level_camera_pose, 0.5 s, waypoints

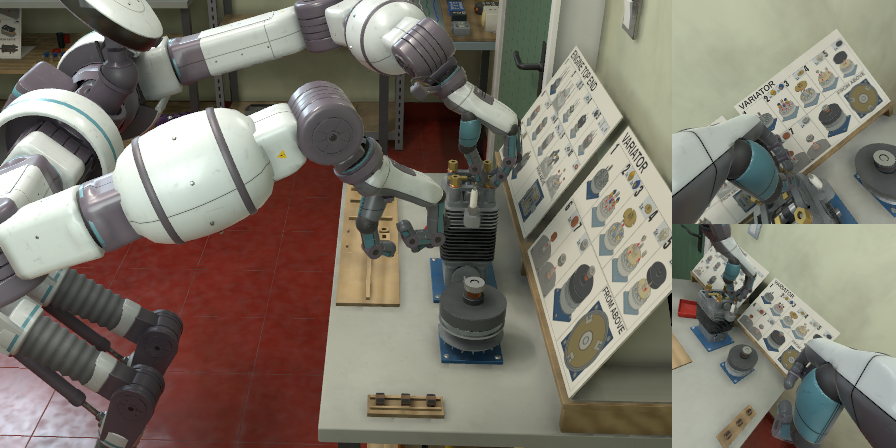R 85 609 985, 0 100 0, 96 0 29, 9, tips 24 37 133, 26 79 135, 9 54 93. L 262 655 1326, 5 100 0, -98 5 18, 1, tips 25 -48 152, 34 -71 154, 8 -68 153. Base. Camera 896, -1 49 87, 100 1 0
R521652496500600500596500529009t500500500i500500500m500500500 L565664582505600500402505518001t500500500i500500500m500500500 B500500500

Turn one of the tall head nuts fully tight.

L566664582505600499406505533000t497480492i498509497m500507496
